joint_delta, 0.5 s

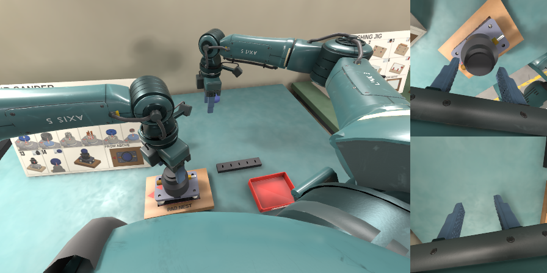R joints 87 51 -90 84 -91 86 -37, 525 -301 146, 2 3 -100, -94 33 -1, 50. L joints 96 2 -97 102 -86 82 -154, 333 -76 158, 1 0 -100, -96 -30 -1, 63. Torso joints 461. Base. Head -30 48. Camera 97 -40 527, 58 -33 -74, -50 -87 0

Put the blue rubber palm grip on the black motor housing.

R431499546315509323699529 L532671498655517504605500 B500500500
